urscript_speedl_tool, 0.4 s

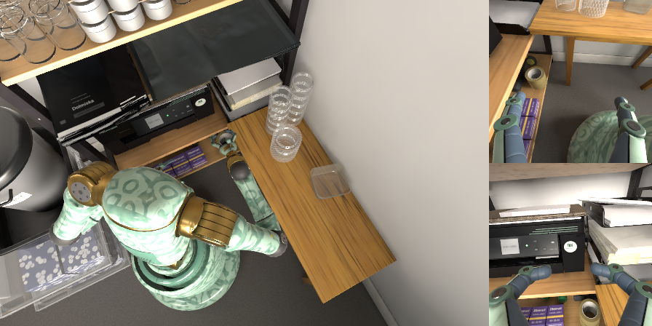R -90 893 462, -42 11 90, 91 0 42, 33, tips 0 -22 84, 0 22 85. L -262 1013 357, 73 58 36, 45 -1 -89, 83, tips 0 50 96, 0 -49 97. Camera 1131, 0 93 36, 100 0 0

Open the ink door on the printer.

speedl(in_tool([-0.073, 0.000, 0.006, 0.00, 0.00, 0.00]), a=5) # right
rq_move(154) # right
set_thumb([0.000, 0.000, 0.000]) # right
set_index([0.000, 0.000, 0.000]) # right
speedl(in_tool([-0.060, 0.000, 0.045, 0.01, 0.01, 0.02]), a=5) # left
rq_move(0) # left
set_thumb([0.000, 0.000, 0.000]) # left
set_index([0.000, 0.000, 0.000]) # left
